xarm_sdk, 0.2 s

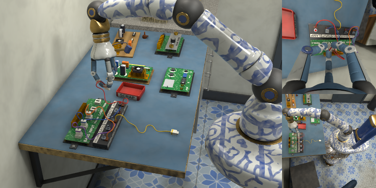R 603 -43 134, -18 28 -94, 41 89 19, 13, tips 0 -13 147, 14 7 147, -14 7 147. Base. Camera 234 990 830, 19 -80 -56, -97 -23 1
arm.set_servo_cartesian([602.8, -43.4, 134.0, 168.7, -15.9, 158.5])
arm.set_gripper_position(80)
arm.move_thumb(0.0, -12.9, 146.6)
arm.move_index(14.0, 6.8, 147.4)
arm.move_middle(-13.9, 6.9, 147.4)
base.move(0.0, 0.0, 0.0)

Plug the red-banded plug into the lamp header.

arm.set_servo_cartesian([625.6, -39.4, 129.4, 162.2, -12.3, 165.1])
arm.set_gripper_position(57)
arm.move_thumb(0.0, -12.8, 146.7)
arm.move_index(-12.5, 3.8, 133.4)
arm.move_middle(12.1, 3.8, 133.3)
